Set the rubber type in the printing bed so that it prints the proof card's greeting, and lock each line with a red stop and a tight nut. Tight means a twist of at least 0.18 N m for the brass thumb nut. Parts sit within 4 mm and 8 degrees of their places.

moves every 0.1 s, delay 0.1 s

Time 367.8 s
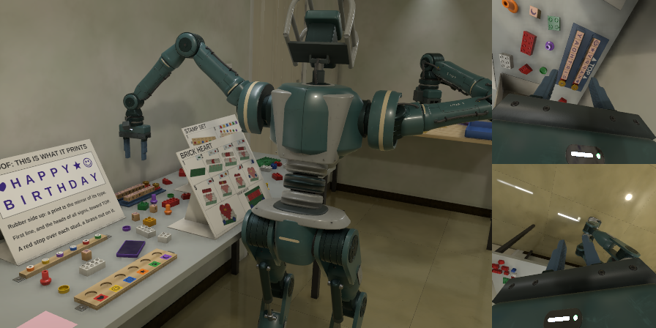C516 R658578655500600500505500400031e686548589 L399620683500600500406500535060e452513670

hold
hold
hold
hold
hold
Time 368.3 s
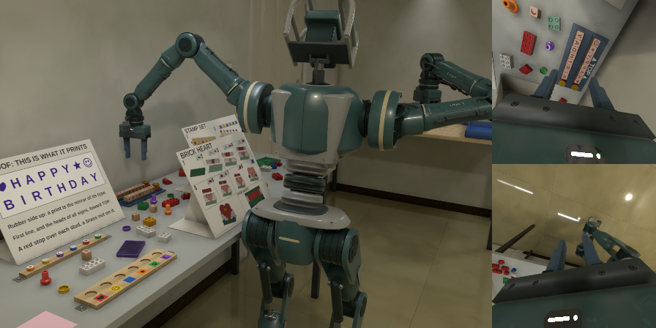C516 R658578655500600500505500400031e686548589 L399620683500600500406500535060e452513670

hold
hold
hold
hold
hold
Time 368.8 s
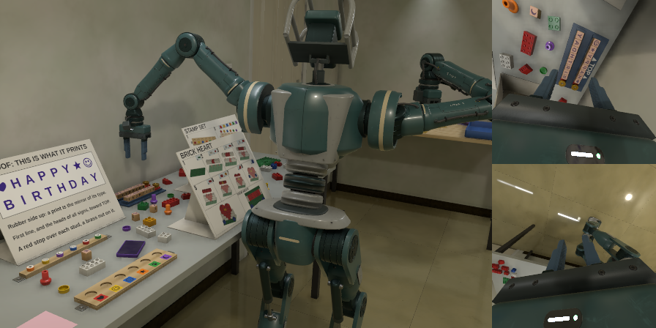C516 R658578655500600500505500400031e686548589 L399620683500600500406500535060e452513670

done
